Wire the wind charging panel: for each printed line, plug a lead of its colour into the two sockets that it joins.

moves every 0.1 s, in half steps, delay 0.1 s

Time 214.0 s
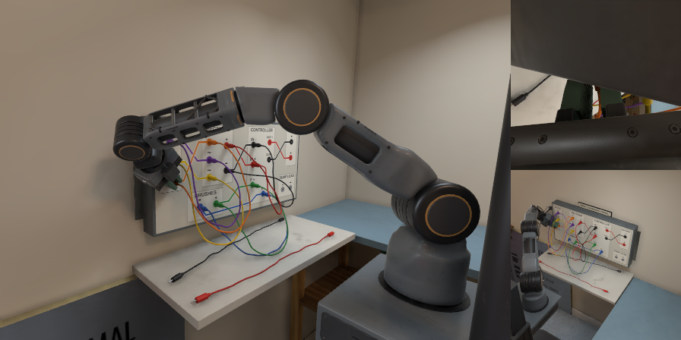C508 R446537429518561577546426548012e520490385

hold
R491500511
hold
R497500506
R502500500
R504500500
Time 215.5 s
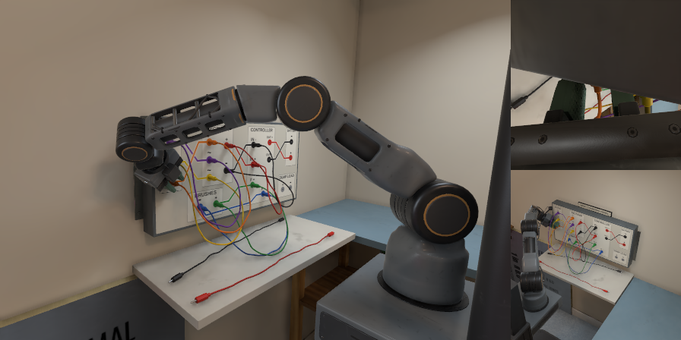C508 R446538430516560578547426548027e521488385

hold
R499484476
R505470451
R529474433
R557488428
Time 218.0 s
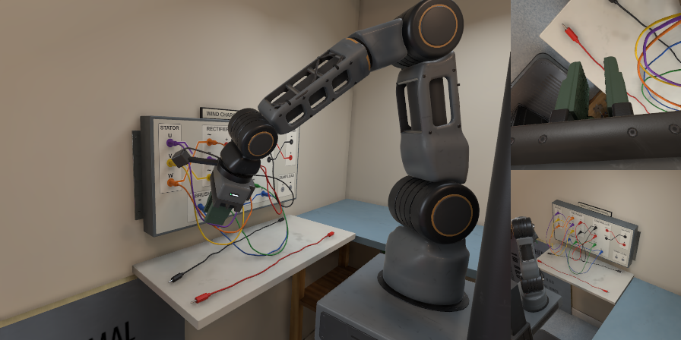C508 R479546386461588527477462590020e570457379

R507524489485464494500
R507524489485464494500
R507526489485464494500
R507528489485464494500
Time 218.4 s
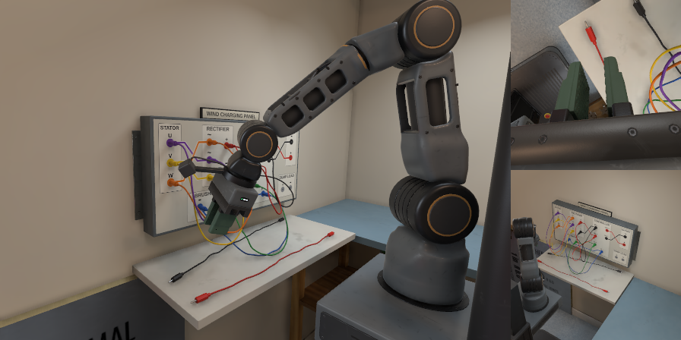C508 R480552384460591507453473584020e570457380

R507530491487464493500
R507534493487464491500
R508538495487464491500
R506544499487462491500
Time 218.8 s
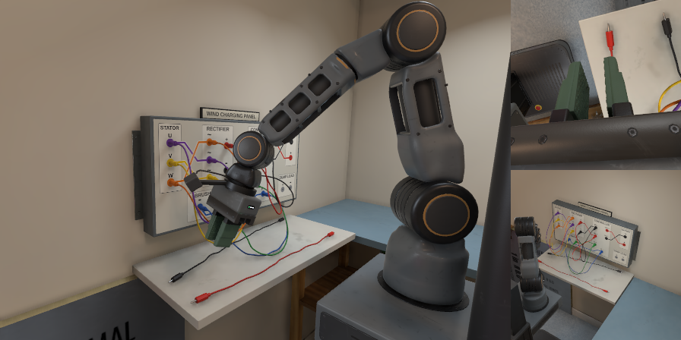C508 R482558382466593488431484571020e565458382

R505556506485462492500
R501570514485466492500
R495582527487474495500
R486588538488480499500
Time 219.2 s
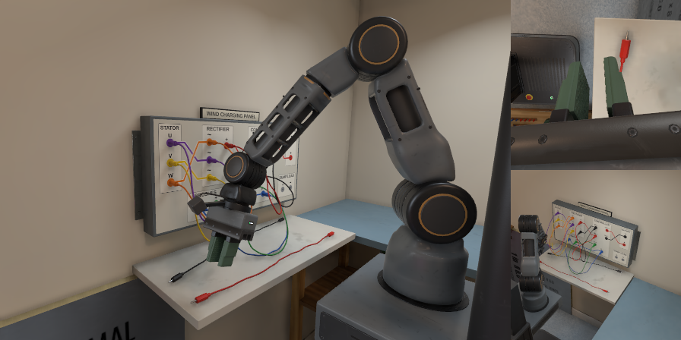C508 R482572384477593471415495552020e553463386

R469576552490488501500
R452556561494492501500
R443532564498496500500
R439516565
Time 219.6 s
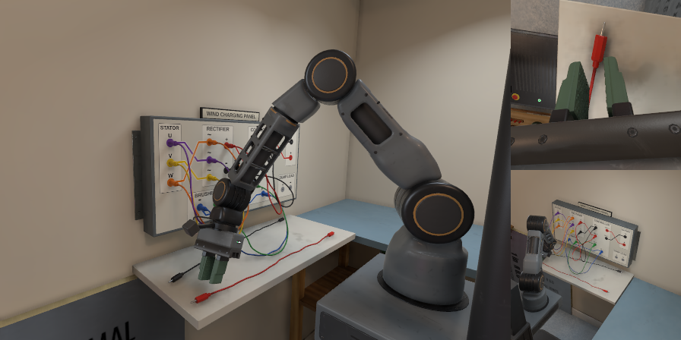C508 R474586396480591463411498545020e537474396

R437506565
R436504563
R440504559
R449504550
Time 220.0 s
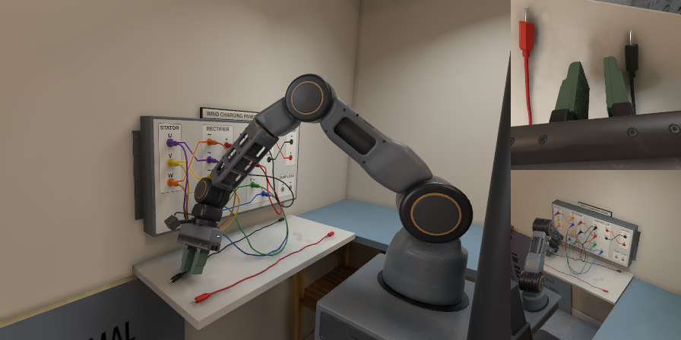C508 R460588409480591463411499545020e529484403

R471502529
R491500509
R500498500
hold
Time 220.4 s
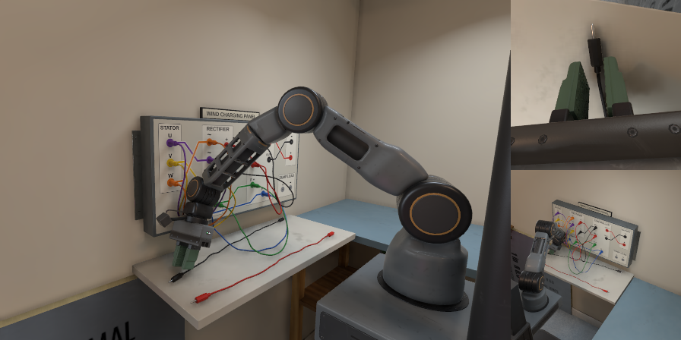C508 R455588414480591463411498545020e526489407

hold
R493506491498506498500
R488514483498510496500
R489522487500508498500
R495524494
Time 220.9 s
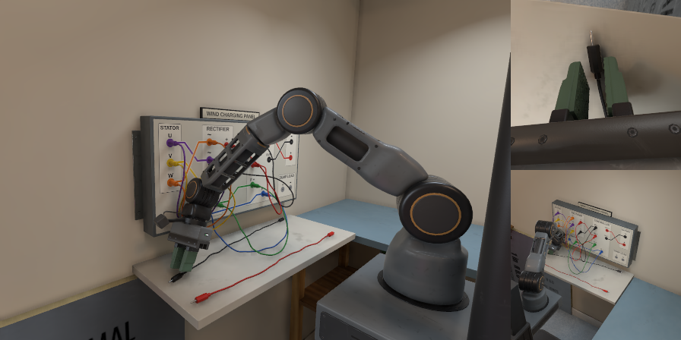C508 R454590412479591463412500548020e525490406

R500516498
R500506500
hold
hold
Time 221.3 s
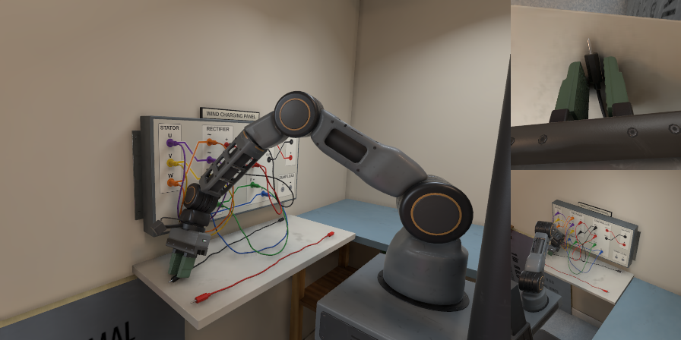C508 R453592412479591464413500550020e523492406

hold
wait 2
R500504500500500500480
hold
hold
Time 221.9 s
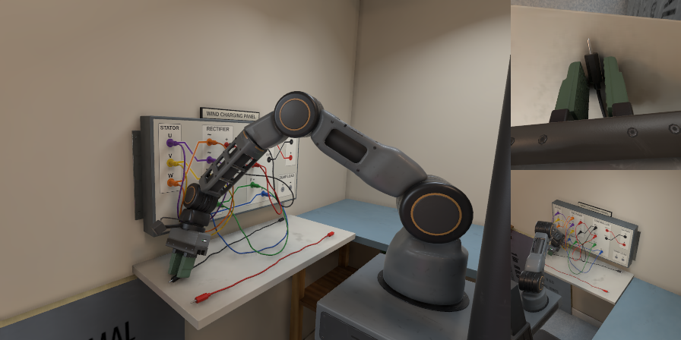C508 R453592412479591464413500550020e523492406

hold
hold
hold
hold
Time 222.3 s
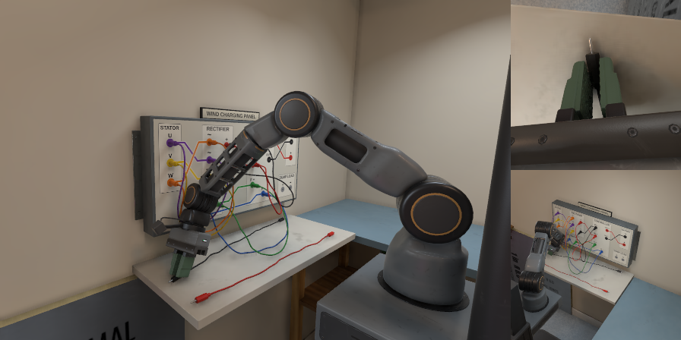C508 R453592412479591464413500550012e523492406

hold
R506478499500500500500
R519452494502502500500
R549454469504508498500
R572474444504514496500
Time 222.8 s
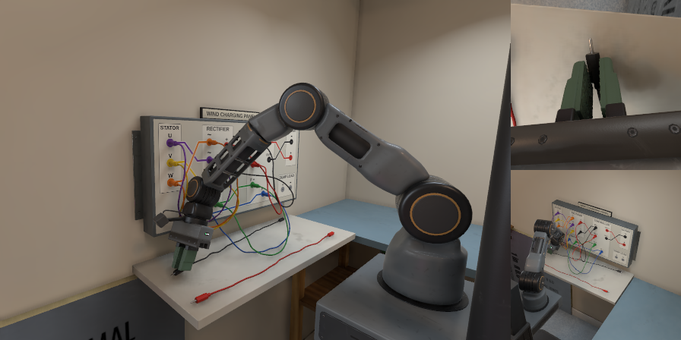C508 R456586411478591465414499551012e526488405

R583486433506516495500
R588486436506518495500
R594488454506524495500
R596490480505530493500
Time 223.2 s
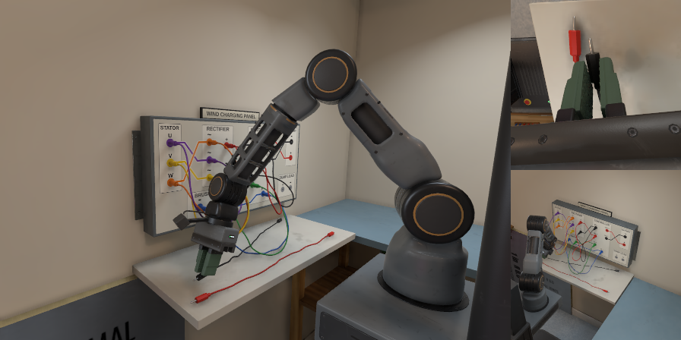C508 R475583398477593472422500562012e537474396

R588492515505534493500
R577496546505536493500
R569498563503538494500
R568498569503538494500
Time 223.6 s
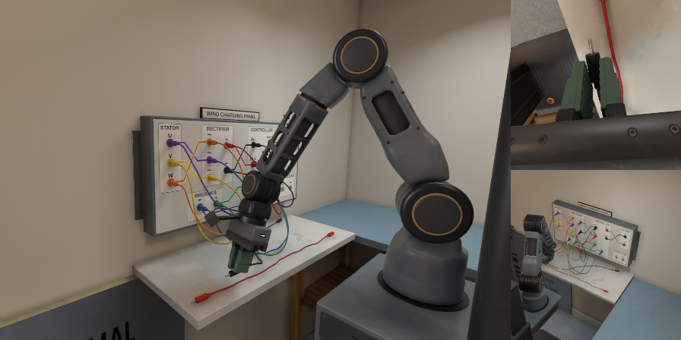C508 R493582402475595481440500580012e550465393

R568498569503538494500
R566498571503538494500
R566498571501538494500
R568498571501538494500
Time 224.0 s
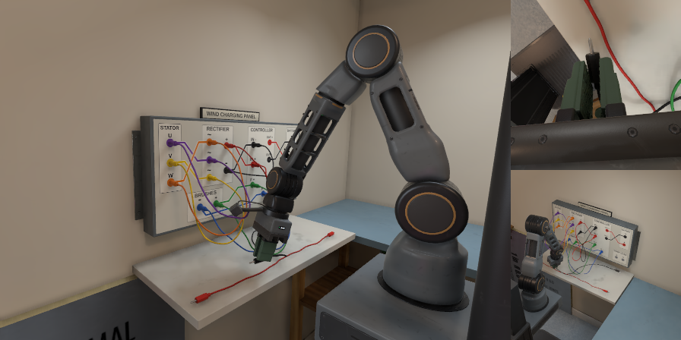C508 R507581417475596490465500594012e558462396

R568498571503538494500
R568498571503540494500
R568498571501540494500
R570498571499538494500
